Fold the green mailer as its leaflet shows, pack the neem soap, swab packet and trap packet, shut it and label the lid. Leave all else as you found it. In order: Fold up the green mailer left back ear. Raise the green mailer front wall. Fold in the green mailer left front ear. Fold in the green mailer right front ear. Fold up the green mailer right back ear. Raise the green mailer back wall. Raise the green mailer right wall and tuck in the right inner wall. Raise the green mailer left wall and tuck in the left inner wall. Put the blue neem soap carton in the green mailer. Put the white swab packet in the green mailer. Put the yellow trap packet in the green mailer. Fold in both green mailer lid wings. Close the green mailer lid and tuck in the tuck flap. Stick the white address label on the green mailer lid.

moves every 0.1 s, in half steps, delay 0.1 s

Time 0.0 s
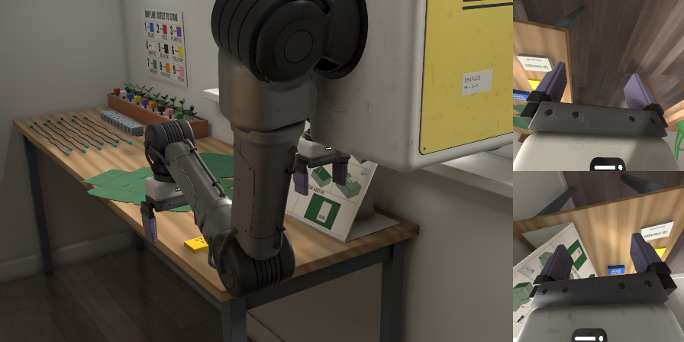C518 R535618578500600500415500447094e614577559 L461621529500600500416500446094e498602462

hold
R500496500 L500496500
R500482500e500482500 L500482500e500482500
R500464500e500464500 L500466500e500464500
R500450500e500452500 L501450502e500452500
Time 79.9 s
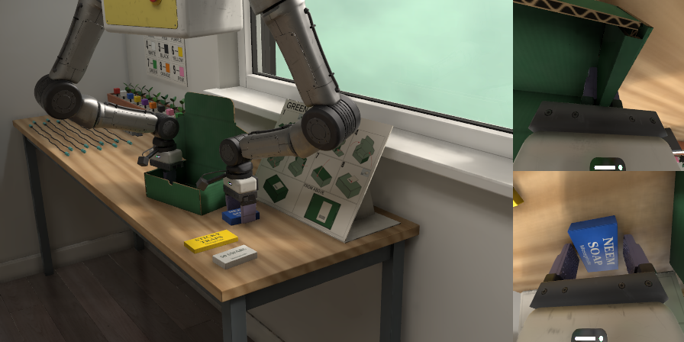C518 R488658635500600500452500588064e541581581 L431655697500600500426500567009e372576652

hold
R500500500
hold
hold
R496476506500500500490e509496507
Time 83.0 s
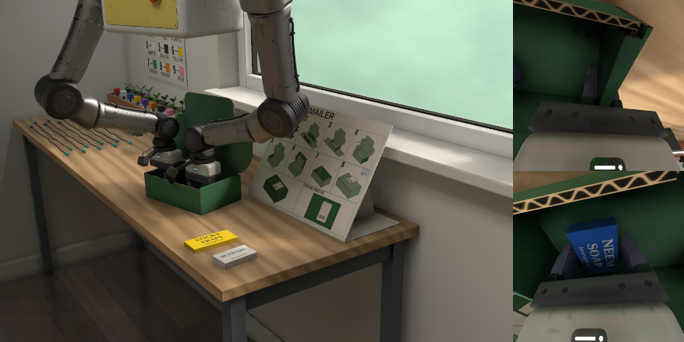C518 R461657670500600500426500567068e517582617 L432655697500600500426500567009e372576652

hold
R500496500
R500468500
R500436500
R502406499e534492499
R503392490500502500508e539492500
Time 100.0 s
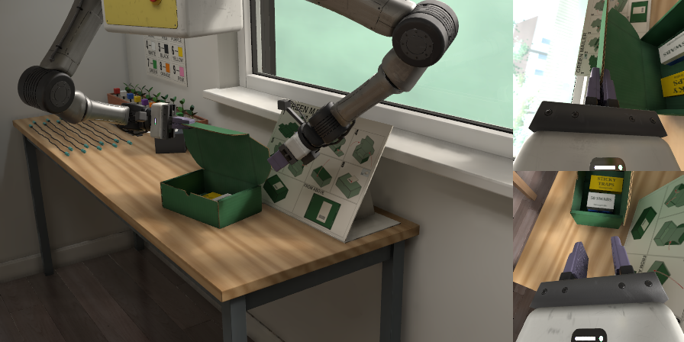C518 R513613620436559548554490584039e580533547 L455603671595501468498600497002e380567620

R522470577504526520500 L513534510575500428500e555548541
R516476563503520514500 L517532515577500427500
R508486536503512507500 L517526515567498435500e538544565
R504494516501506504500 L517518515551498450538e520534561
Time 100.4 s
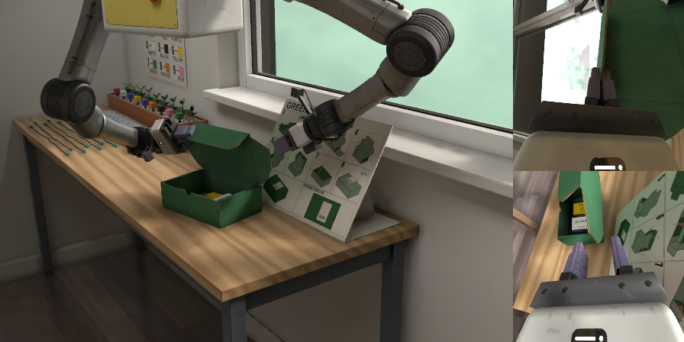C518 R517607634438551560568496573039e579537549 L457609673588472460545576547002e389577631

L510506509516500485500e495512532
L503492503472500528500
L500482500448500553500
L500480500446500553500
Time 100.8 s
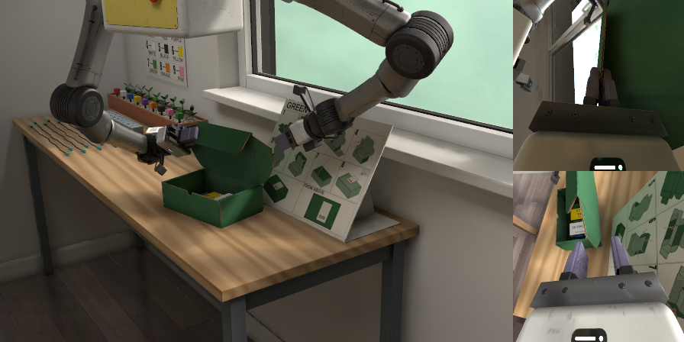C518 R517607635439550561569497572039e578537548 L459609674587472460546575548014e386576631

L501480502450500548500
L501480502453500544500
L501478504448500553500e445470498
L505474507435500564500e404462544
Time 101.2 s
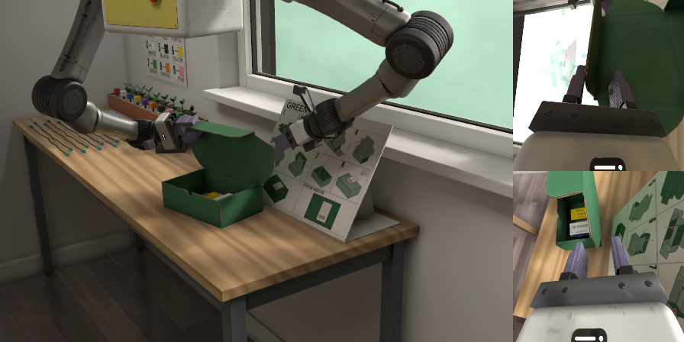C518 R517607635438550561569497572039e578537548 L459605674594491467515598515040e377570628

L492470512436500562500e382456578
L461472522453498544500e400454569
L442480533464498535500
L445488547458498542500
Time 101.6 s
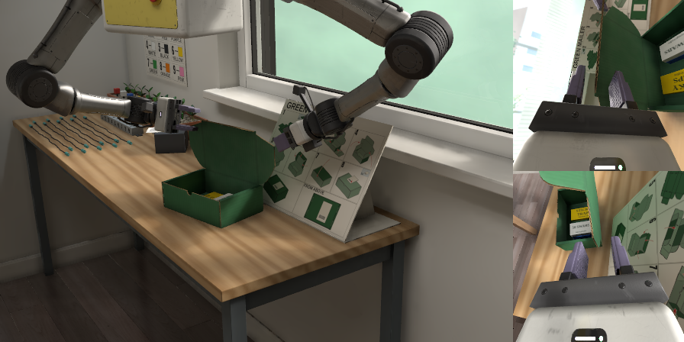C518 R517607635438550561569497572039e578537548 L455599678593514467477595477040e356561641

L459496561450496552500
L475504572441496562500
L485510570436494568500e476488636
L489510571437494570500e491488641
